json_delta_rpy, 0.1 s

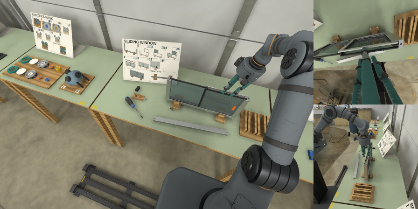R 634 14 251, 0 20 -98, 50 -85 -17, 39. Base. Camera 8 194 879, 54 20 -82, 34 -94 0

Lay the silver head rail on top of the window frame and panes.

{"arm": {"position": {"x": 2.0, "y": -3.5, "z": 12.9}, "rotation": {"roll": -2.2, "pitch": -5.7, "yaw": -0.9}, "grip": 0.48}}
